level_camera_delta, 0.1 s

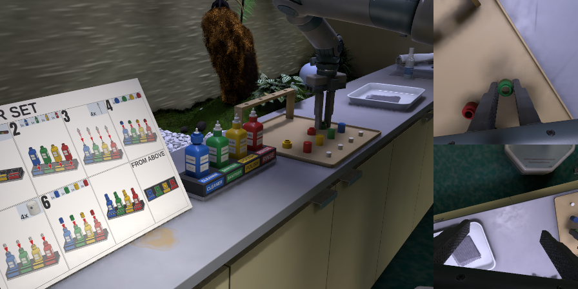R 667 150 1608, 0 100 0, -86 0 -52, 128. L 352 438 1501, 0 100 0, 89 -1 45, 27. Base. Camera 458, 0 32 95, 100 -1 0

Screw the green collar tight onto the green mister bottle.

R500500500 L500499500500500500473 B500500500
